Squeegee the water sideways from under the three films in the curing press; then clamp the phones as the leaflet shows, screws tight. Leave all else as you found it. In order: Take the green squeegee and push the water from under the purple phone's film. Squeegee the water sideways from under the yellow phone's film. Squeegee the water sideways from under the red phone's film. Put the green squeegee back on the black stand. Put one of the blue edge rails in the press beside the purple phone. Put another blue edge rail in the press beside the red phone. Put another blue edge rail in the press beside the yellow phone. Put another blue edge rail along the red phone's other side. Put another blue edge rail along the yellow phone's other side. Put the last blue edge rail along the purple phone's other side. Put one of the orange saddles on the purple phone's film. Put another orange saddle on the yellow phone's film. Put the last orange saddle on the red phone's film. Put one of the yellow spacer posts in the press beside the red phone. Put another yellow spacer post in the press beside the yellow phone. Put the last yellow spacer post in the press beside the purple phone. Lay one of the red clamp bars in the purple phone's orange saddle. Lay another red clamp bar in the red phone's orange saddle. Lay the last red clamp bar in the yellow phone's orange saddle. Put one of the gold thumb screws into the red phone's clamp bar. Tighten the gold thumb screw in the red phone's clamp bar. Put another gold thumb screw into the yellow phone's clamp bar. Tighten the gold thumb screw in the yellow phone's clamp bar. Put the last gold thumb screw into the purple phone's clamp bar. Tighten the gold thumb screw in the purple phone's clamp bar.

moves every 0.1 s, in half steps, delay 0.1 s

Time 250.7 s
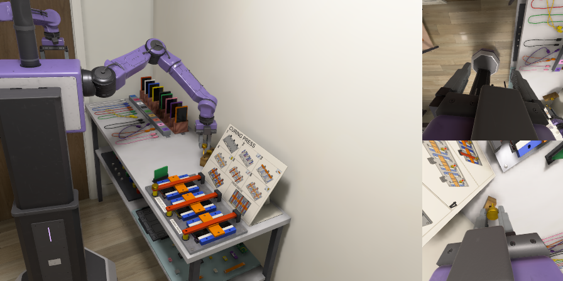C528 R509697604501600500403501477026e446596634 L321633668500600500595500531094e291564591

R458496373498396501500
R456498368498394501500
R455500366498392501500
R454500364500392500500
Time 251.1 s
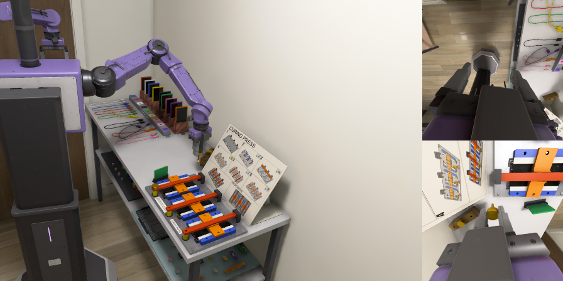C528 R502696582500600500434500424026e451595630 L321633668500600500595500531094e291564591

R454500364500392500500e544530467
R454500364500392500500
R455500366500390500500
R455498366499390498500
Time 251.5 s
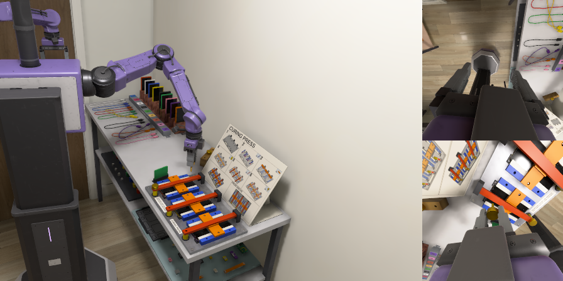C528 R495696561500600501487501401026e458600624 L321633668500600500595500531094e291564591

R455498366499390498500
R454498364497392499500
R454498364498392501500
R454500369498392501500
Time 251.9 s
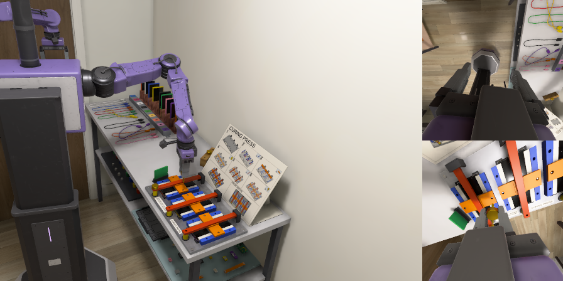C528 R488696540500600501544501410026e467608613 L321633668500600500595500531094e291564591

R457502374500392500500
R462504385499394498500
R466508399499402498500
R471516418499430498500
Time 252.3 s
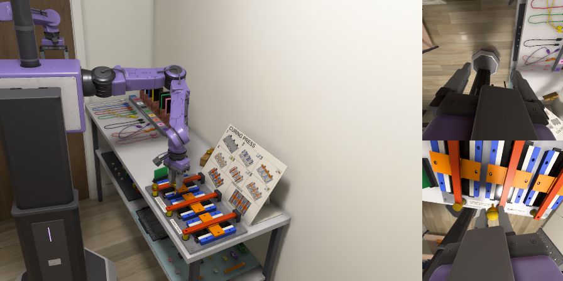C528 R482697521500600501586501449026e473615600 L321633668500600500595500531094e291564591

R477524440498460501500
R486522462
hold
hold
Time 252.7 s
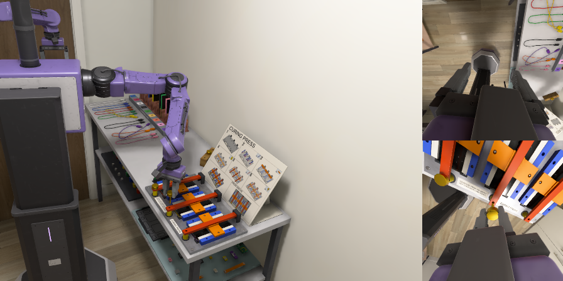C528 R479700513499600500593501464026e475619593 L321633668500600500595500531094e291564591

hold
hold
R500510500499496498500
R499518498501492497500
R499518498
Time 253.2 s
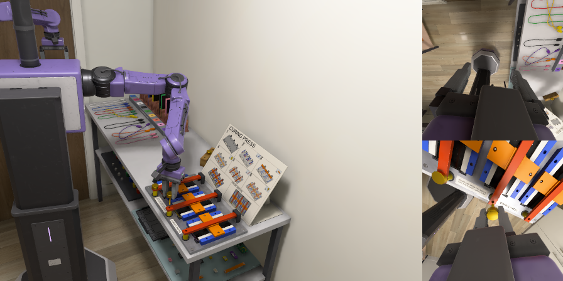C528 R479701513500600500594500466026e475619592 L321633668500600500595500531094e291564591

hold
R500504500
hold
hold
hold
